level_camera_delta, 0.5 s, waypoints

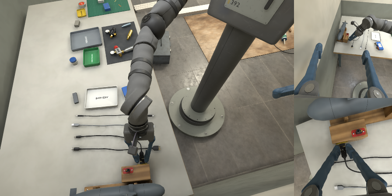R -40 658 101, 2 89 -46, -100 0 -4, 18. L 327 343 134, -81 51 -27, -25 11 96, 124. Camera 713, -3 88 48, 100 3 0

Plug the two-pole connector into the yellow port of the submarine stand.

R497506523500496500505 L500500500
